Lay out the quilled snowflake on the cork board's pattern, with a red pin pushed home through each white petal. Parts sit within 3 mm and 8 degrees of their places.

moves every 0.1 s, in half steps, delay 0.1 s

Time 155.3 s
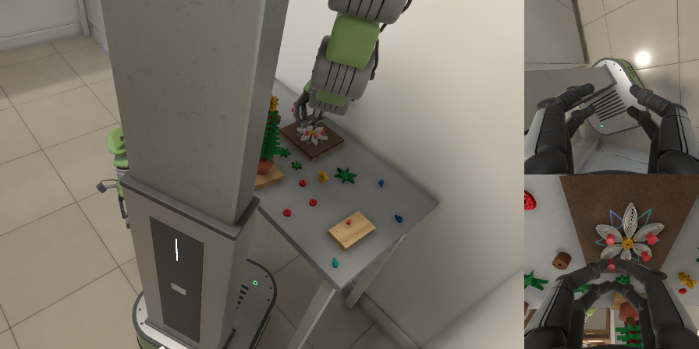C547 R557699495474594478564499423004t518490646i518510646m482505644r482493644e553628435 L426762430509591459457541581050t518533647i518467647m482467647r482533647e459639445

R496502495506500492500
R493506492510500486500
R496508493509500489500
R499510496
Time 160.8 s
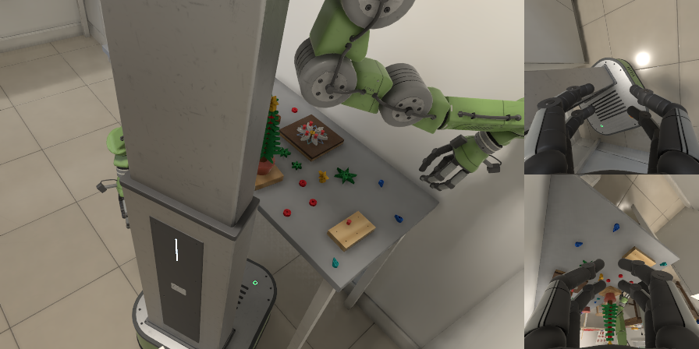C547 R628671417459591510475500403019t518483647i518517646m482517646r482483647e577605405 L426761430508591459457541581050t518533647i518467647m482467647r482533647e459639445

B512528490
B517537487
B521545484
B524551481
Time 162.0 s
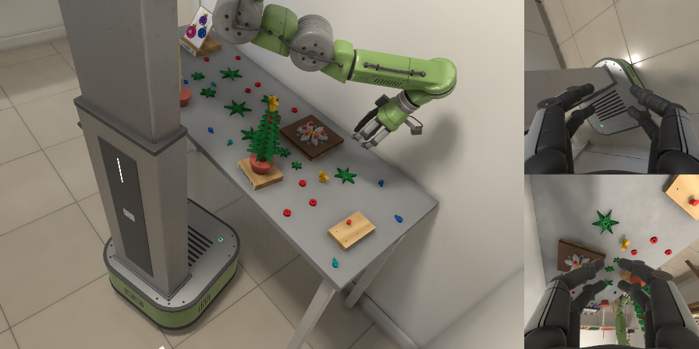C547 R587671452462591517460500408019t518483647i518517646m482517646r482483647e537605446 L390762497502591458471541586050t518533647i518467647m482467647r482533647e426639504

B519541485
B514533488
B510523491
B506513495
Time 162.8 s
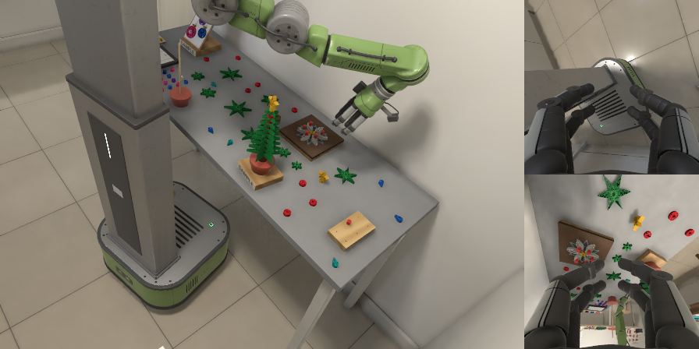C547 R577671462462591519455500411019t518483647i518517646m482517646r482483647e524605462 L382761518500591458475541588050t518533647i518467647m482467647r482533647e417639526

hold
hold
R501498490499504498500
R509502470499510498500
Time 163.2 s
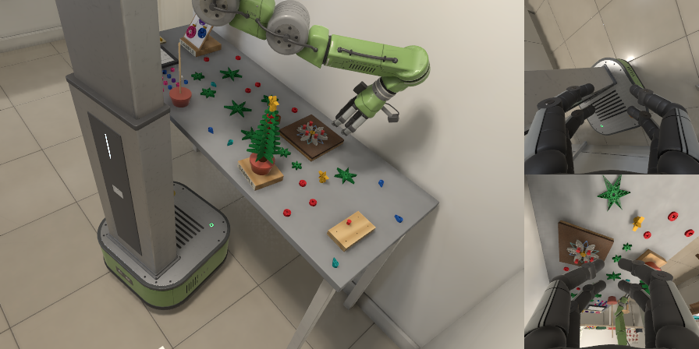C547 R577671462462591519455500411019t518483647i518517646m482517646r482483647e524605462 L382761518500591458475541588050t518533647i518467647m482467647r482533647e417639526

R518512442498522497500
R526526419498532497500
R530538401497540495500
R526546391495546496500
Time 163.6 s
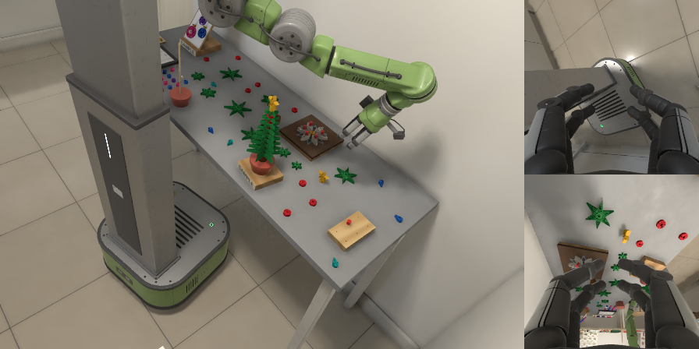C547 R581675449468592524440500420019t518483647i518517646m482517646r482483647e527607457 L382761518500591458475541588050t518533647i518467647m482467647r482533647e417639526

R520550388495552496500
R514550389495554496500
R506552391495554496500
R499552391495554496500
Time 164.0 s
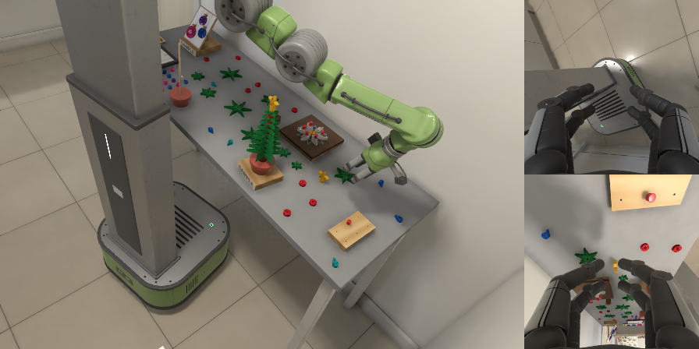C547 R586687422482593533412500453019t518483647i518517646m482517646r482483647e533613441 L382761518500591458475541588050t518533647i518467647m482467647r482533647e417639526

R487550399495550496500
R479544413494544497500
R479534441495530498500
R484524468497516499500
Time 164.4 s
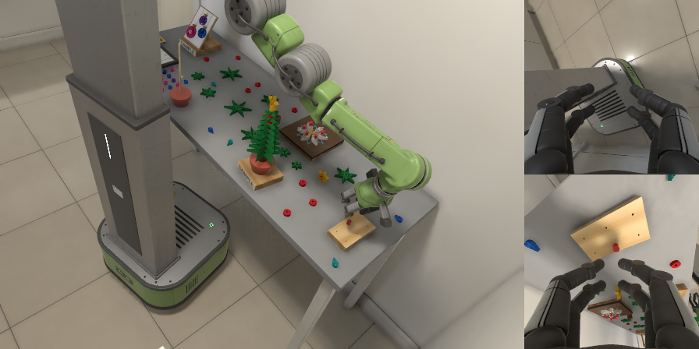C547 R584696405493594534402500481019t518483647i518517646m482517646r482483647e533614432 L382761517500591458475541588050t518533647i518467647m482467647r482533647e417639526

R491512489
hold
R498500501497500499500
hold
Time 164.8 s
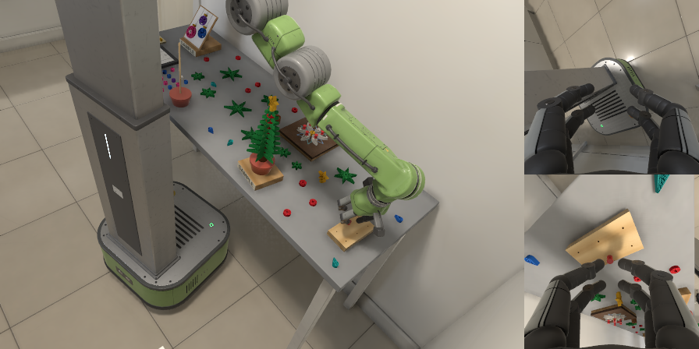C547 R583699402495594534401500485019t518483647i518517646m482517646r482483647e532614430 L382761518500591458475541588050t518533647i518467647m482467647r482533647e417639526

hold
R499502507
R499510514
R500520521
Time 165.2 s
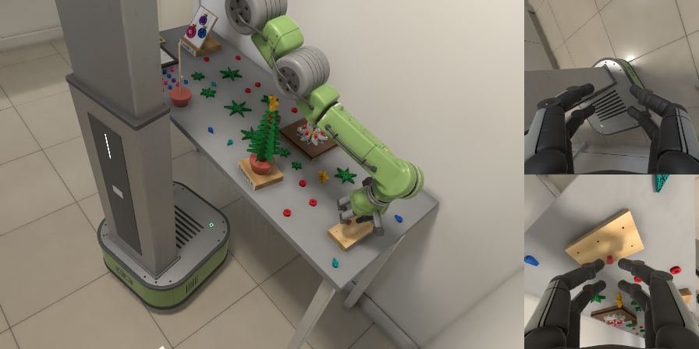C547 R583700404495594534401500485019t518483647i518517646m482517646r482483647e531615431 L382761517500591458475541588050t518533647i518467647m482467647r482533647e417639526

R501526522
R499526514
R498520505
hold
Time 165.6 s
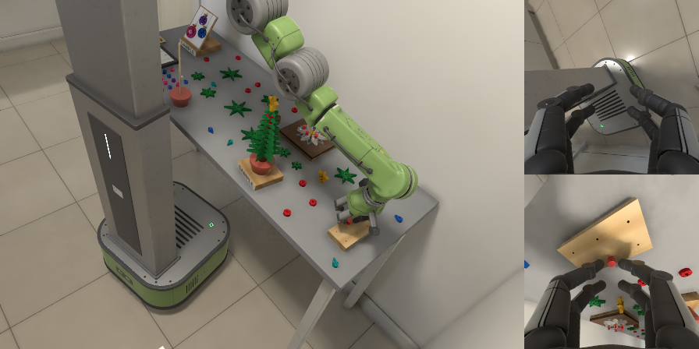C547 R583705407495594534401500485019t518483647i518517646m482517646r482483647e532616432 L382761518500591458475541588050t518533647i518467647m482467647r482533647e417639526

R498502501
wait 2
Rt500503500i500498500m500498500r500503500
Rt500505500i500496500m500496500r500505500
Rt500505500i500496500
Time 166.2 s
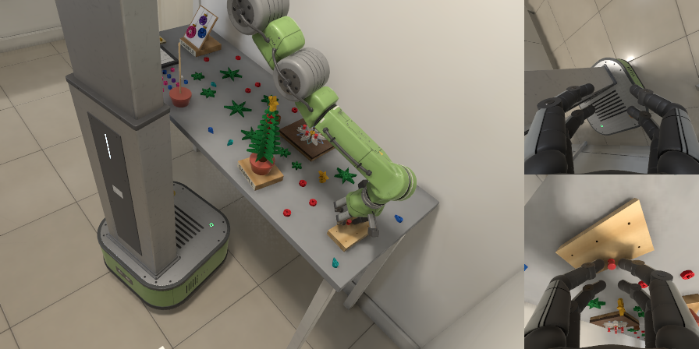C547 R583706407495594534401500485016t518484647i518516646m482516646r482484647e532616431 L382761518500591458475541588050t518533647i518467647m482467647r482533647e417639526

Rt500505500i500496500m500496500r500505500
Ri500496500m500496500
Rt500502499i500497499m500498499r500503499
Rt500505498i500493497m500494498r500507497
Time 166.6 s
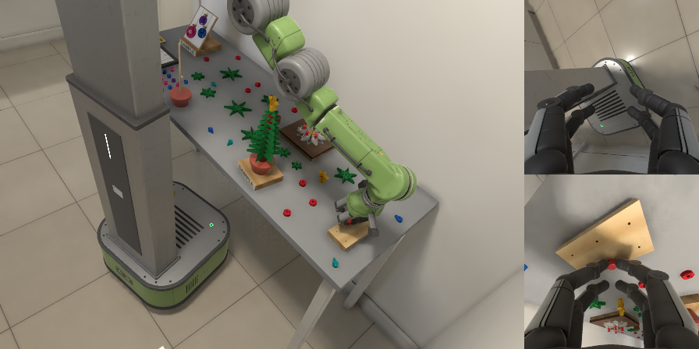C547 R583706407495594534401500485008t518489647i518513647m482512646r482489647e532616431 L382761518500591458475541588050t518533647i518467647m482467647r482533647e417639526

Rt500509496i500489495m500490496r500511495
Ri500489495m500490496r500510495
Rt500509496i500488495m500492496r500508496
Rr500508497
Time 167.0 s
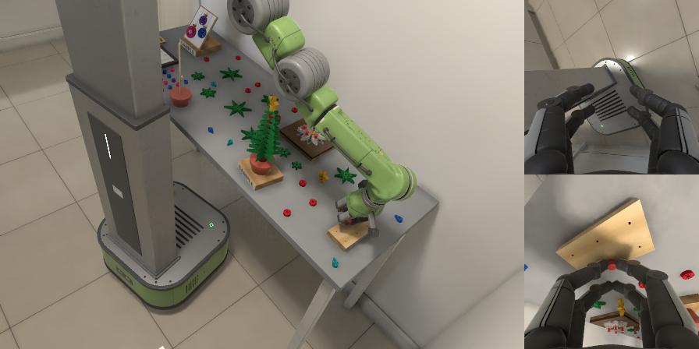C547 R583706407495594534401500485005t518490646i518511646m482507644r482495644e532616432 L382761518500591458475541588050t518533647i518467647m482467647r482533647e417639526

hold
hold
R498484501
R501468502
R507452505500504500500
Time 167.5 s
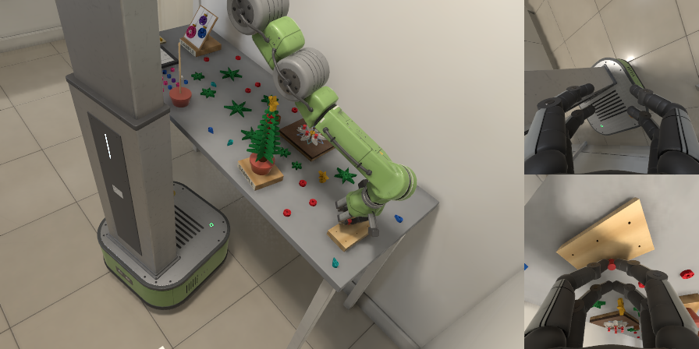C547 R583705407495594534401500485004t518490646i518511645m482507644r482495644e532616432 L382761517500591458475541588050t518533647i518467647m482467647r482533647e417639526

R519438510500510500500
R544426521497522499500
R566420536497536499500
R577420551496548500500
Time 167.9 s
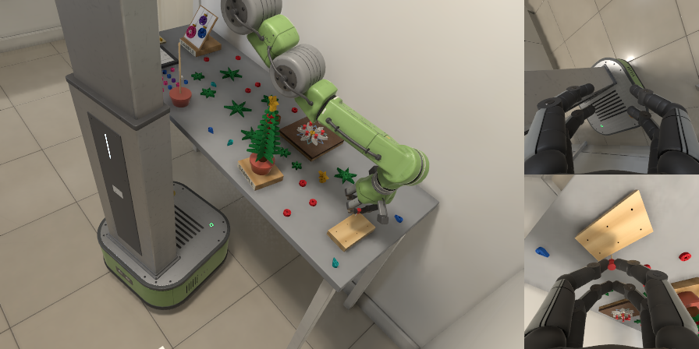C547 R590690410500595532400501497004t518490646i518511645m482507644r482495644e531616437 L382761517500591458475541588050t518533647i518467647m482467647r482533647e417639526

R578422562494556501500
R569428571492562502500
R561430576490564503500
R550436582491568505500
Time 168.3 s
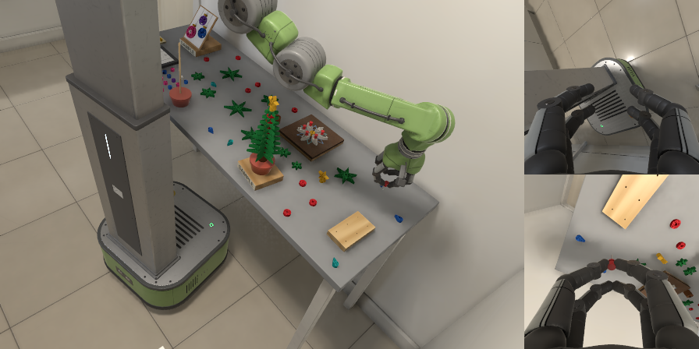C547 R605676421510596526406501533004t518490646i518511645m482507644r482495644e532616443 L382761518500591458475541588050t518533647i518467647m482467647r482533647e417639526

R541442585494570506500
R526450588495572507500
R516454590495572507500
R501462593497574506500
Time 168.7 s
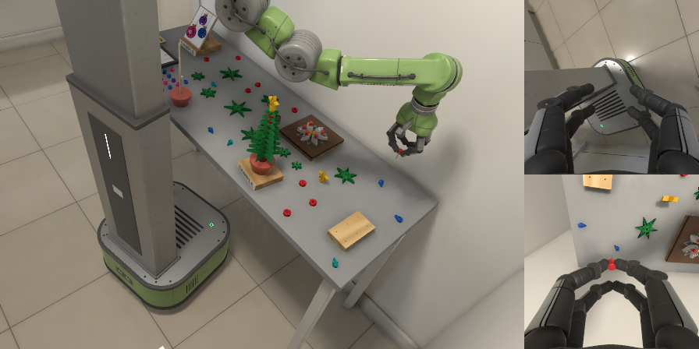C547 R614663441515598511439500579004t518490646i518511645m482507644r482495644e532617456 L382761518500591458475541588050t518533647i518467647m482467647r482533647e417639526

R488470594498574505500
R475480592500572504500
R464488591501572502500
R451500589502570499500
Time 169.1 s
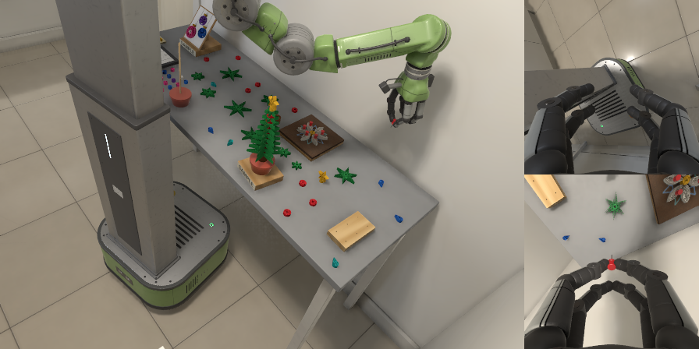C547 R612657461516599501489501599004t518490646i518511645m482507644r482495644e528620465 L382761518500591458475541588050t518533647i518467647m482467647r482533647e417639526

R440510586501568497500
R429522583500566496500
R423532580499564494500
R419548573497558490500
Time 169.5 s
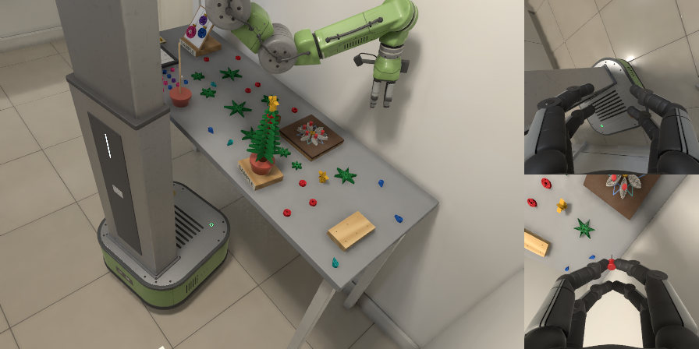C547 R601659477517598493533501594004t518490646i518511645m482507644r482495644e519625471 L382761518500591458475541588050t518533647i518467647m482467647r482533647e417639526

R418562566493552488500
R422578557493546488500
R430590546491540489500
R447596532492528490500
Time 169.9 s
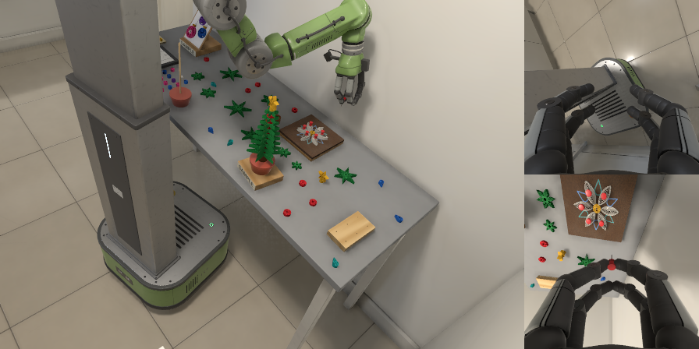C547 R584672492520596481567500575004t518490646i518511645m482507644r482495644e503632472 L382762518500591458475541588050t518533647i518467647m482467647r482533647e417639526

R465592519494516494500
R483570507498508497500
R494544501
R497520499
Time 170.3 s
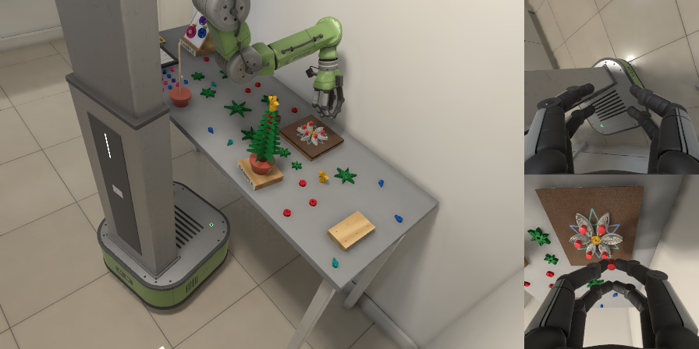C547 R575691496522594473577501564004t518490646i518511645m482507644r482495644e498636471 L382762518500591458475541588050t518533647i518467647m482467647r482533647e417639526

hold
hold
R500498500
hold
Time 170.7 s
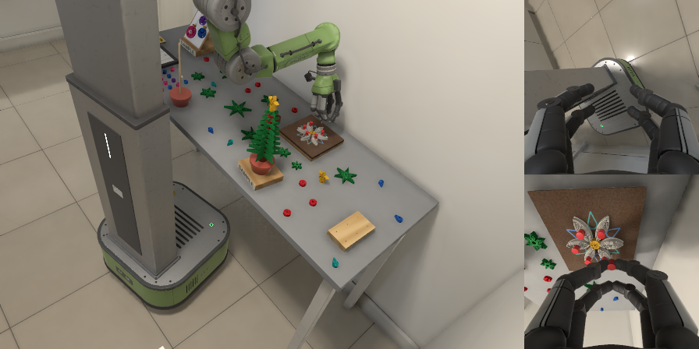C547 R575693496522594473577500564004t518490646i518511645m482507644r482495644e497636470 L382762518500591458475541588050t518533647i518467647m482467647r482533647e417639526

hold
R501500497
hold
hold
R500498500
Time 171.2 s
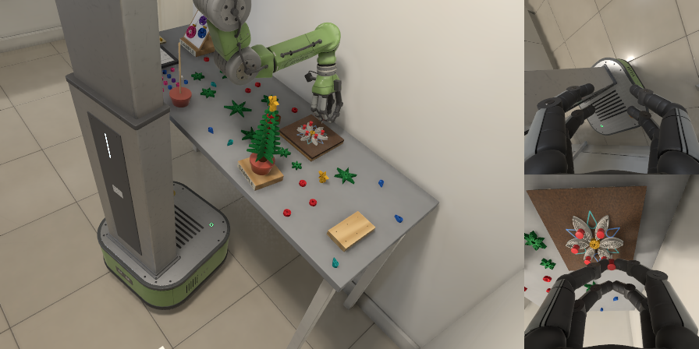C547 R575694496522594473577500564004t518490646i518511645m482507644r482495644e497636470 L382762518500591458475541588050t518533647i518467647m482467647r482533647e417639526

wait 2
R499490498
R497484499500502500500
R497500502
R496522505500500500500
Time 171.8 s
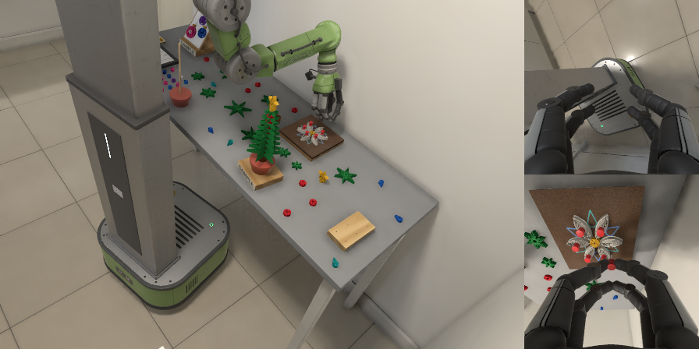C547 R575692496522594473577500563004t518490646i518511645m482507644r482495644e497636470 L382761518500591458475541588050t518533647i518467647m482467647r482533647e417639526

R497534504
R498532501
R499520498t500509496i500489496m500492497
hold
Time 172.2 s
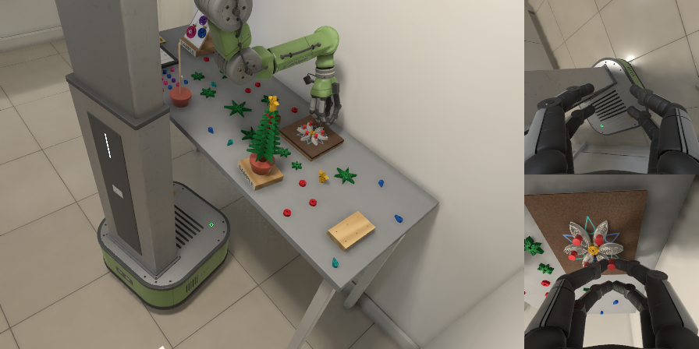C547 R575698497522594473577500564004t518490646i518511645m482507644r482495644e497636471 L382762518500591458475541588050t518533647i518467647m482467647r482533647e417639526

R499500498
hold
R499500498503500501500
R503500496507500505500
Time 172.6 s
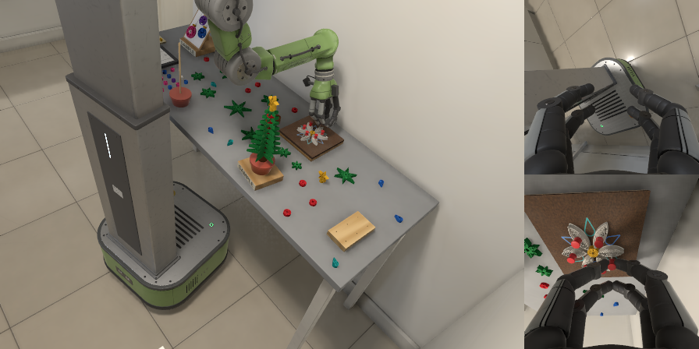C547 R575699497522594474577500564004t518491646i518511646m482507644r482495644e497636470 L382762518500591458475541588050t518533647i518467647m482467647r482533647e417639526

R503504494512500509500
R502508495509500509500
R501512497
R500512500
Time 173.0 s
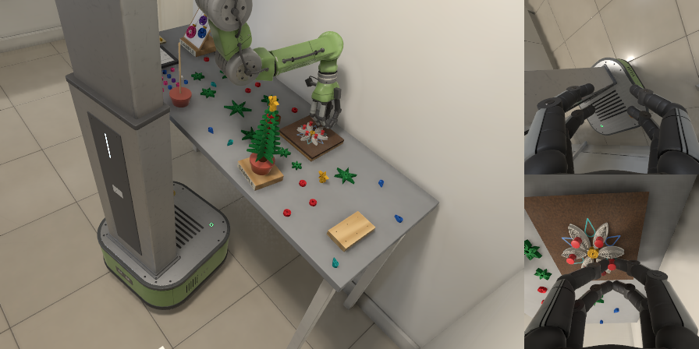C547 R575700496517596479577500564004t518491646i518511646m482507644r482495644e498636470 L382761518500591458475541588050t518533647i518467647m482467647r482533647e417639526

R497514499
R497516499
R500518500
R500512500
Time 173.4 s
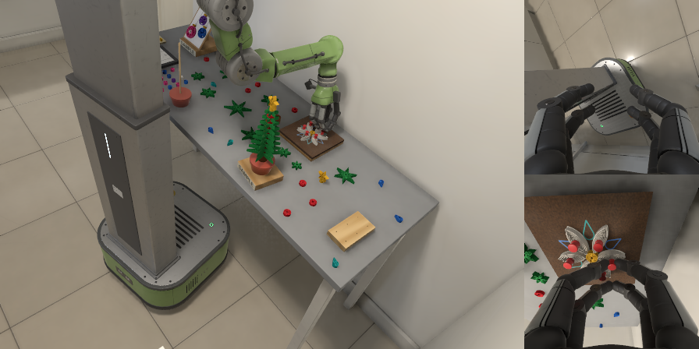C547 R575703496517596479577500564004t518491646i518511646m482507644r482495644e499637471 L382762518500591458475541588050t518533647i518467647m482467647r482533647e417639526

hold
hold
R497500499t500504498i500494498m500496498r500503498
R497498499t499500500i500499500m500499500r500500501
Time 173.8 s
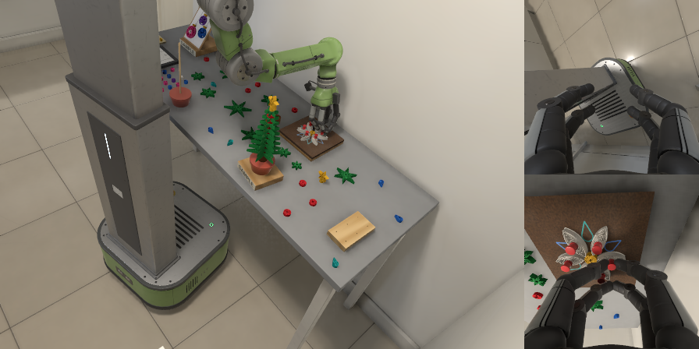C547 R575704496517596479577500564004t518491646i518511646m482507645r482496644e499637471 L382762518500591458475541588050t518533647i518467647m482467647r482533647e417639526

Rt500499500i500501500m500501500r500499500
R499500498t500499500i500502500m500501500r500498500
Rt500498500i500502500m500502500r500497500
Rt500498500i500503500m500502500r500496500
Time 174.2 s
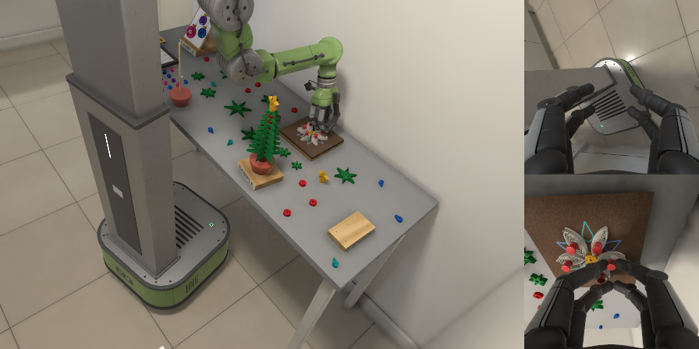C547 R575704496517596479577500564008t518489646i518512646m482509645r482495644e498637471 L382762518500591458475541588050t518533647i518467647m482467647r482533647e417639526

Rt500495499i500505500m500505500r500489501
Rt501496500i500504500m500506501r500486503
R498498501t501497500r500485503
R497492499m500504501r500486503
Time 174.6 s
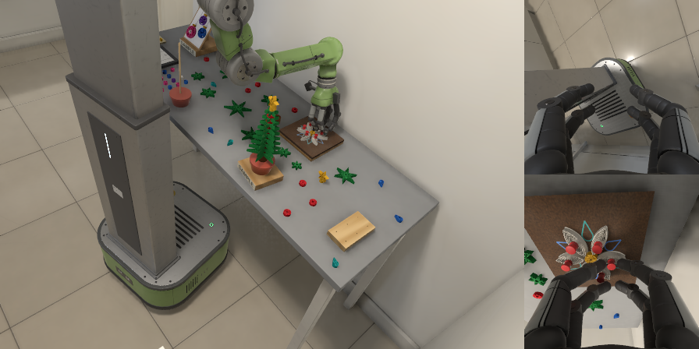C547 R576704496517596479577500564017t518484646i518517646m482514646r482488644e499637471 L382761518500591458475541588050t518533647i518467647m482467647r482533647e417639526

R497482499t500499500r500487503
R496476500503504501500r500489503
R497472504503508501500r500498501
R493480508506522503500r500505499
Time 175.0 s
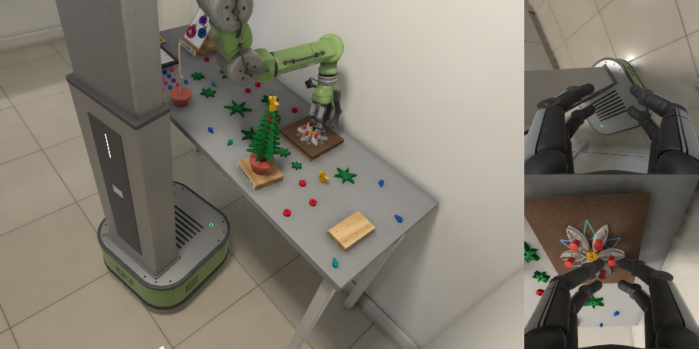C547 R575700497516597480578500562018t519483646i518517646m482517646r482475648e498636471 L382762518500591458475541588050t518533647i518467647m482467647r482533647e417639526

R490488515510534506500r500507499
R492496514510532506500r500506499
R494498510507524505500
R496498505
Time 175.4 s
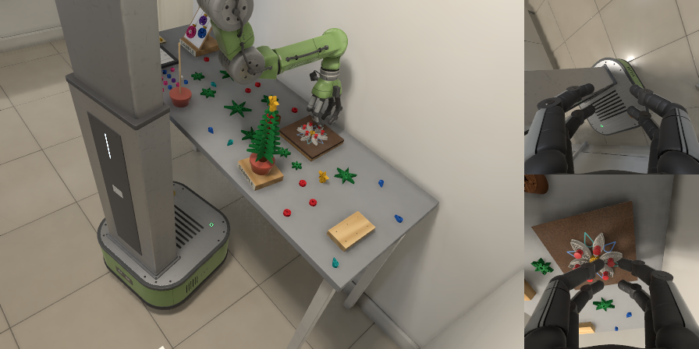C547 R573698499510598483588499547019t519483646i518517646m482517646r482481647e500636472 L382762518500591458475541588050t518533647i518467647m482467647r482533647e417639526

hold
R497498499500500500500
hold
R499500498i500500501
Rt500509501i500498502m500498502r500502502
Rt500526500i500496506m500496506r500504506
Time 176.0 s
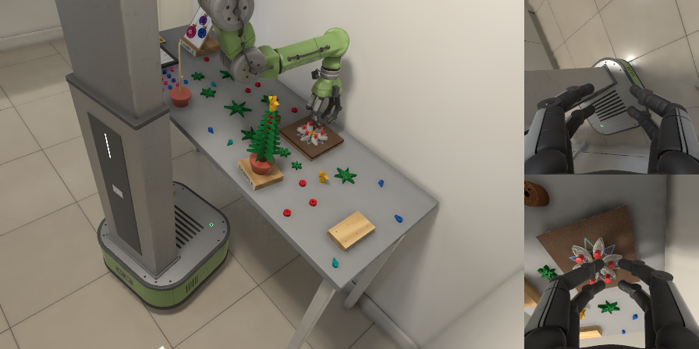C547 R573698500508598484591500542019t519483646i518517646m482517646r482482646e501636472 L382762518500591458475541588050t518533647i518467647m482467647r482533647e417639526

Rt500544492i500494507m500494507r500507508
Rt500547485i500494506m500494507r500504507
Rt500533485i500492503m500494503r500507502
Rt500522487i500486500r500505500
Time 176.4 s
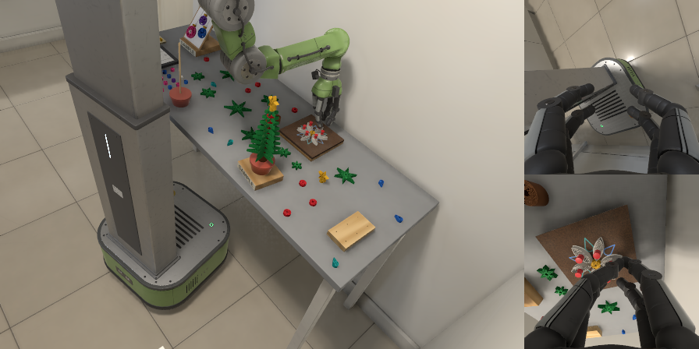C547 R573698500508598484591500542000t519516647i518524656m482515655r482485655e501636472 L382761518500591458475541588050t518533647i518467647m482467647r482533647e417639526

Rt500514490i500489499m500496499r500504500
Rt498509493i500480496m500496497r500504497
Rt493500497i500476484m500494486r500507486
Rt487486501i500476465m500496468r500506467
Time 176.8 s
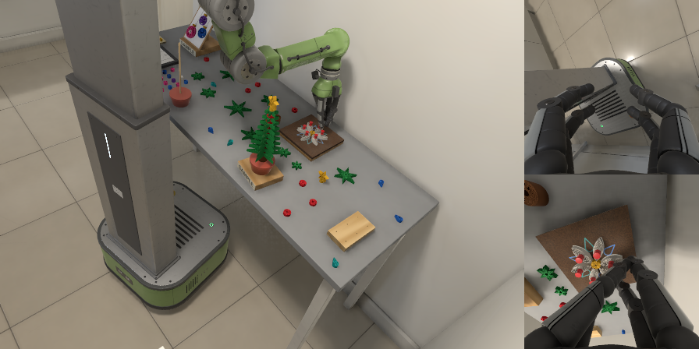C547 R573698500508598484591500542000t518520645i518528657m482507653r482493654e501636472 L382762518500591458475541588050t518533647i518467647m482467647r482533647e417639526

Rt486482501i500485456m500504459r500497458
Rt490483501i500489465m500505466r500495466
Rt497493500i500501482m500503484r500496484
Rt497495500i500504496m500504497r500496497
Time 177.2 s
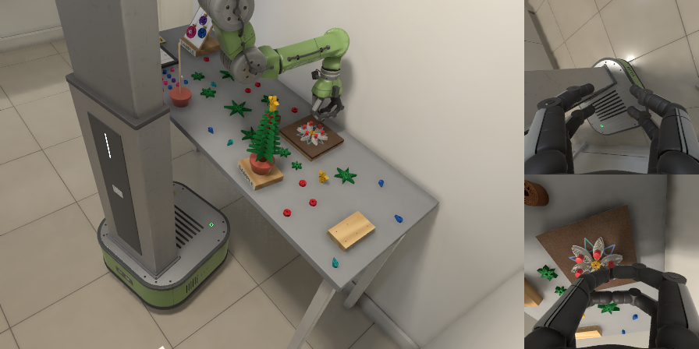C547 R573698500508598484591500542000t503502646i518511615m482509612r482491612e501636472 L382762518500591458475541588050t518533647i518467647m482467647r482533647e417639526

Ri500501496m500502497r500498497
Rt498499500i500500496
R499502498t499500501
R498508497i500499498
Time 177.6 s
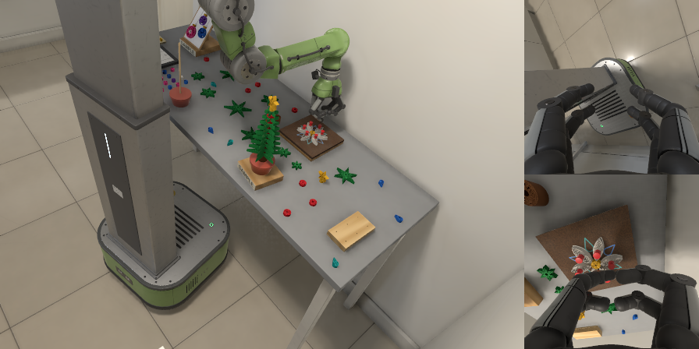C547 R573698500508598484591500542000t500499646i518512610m482511608r482489608e501636472 L382761518500591458475541588050t518533647i518467647m482467647r482533647e417639526

R496522497
R495532498t500501500i500499499
R495524498
R496514497
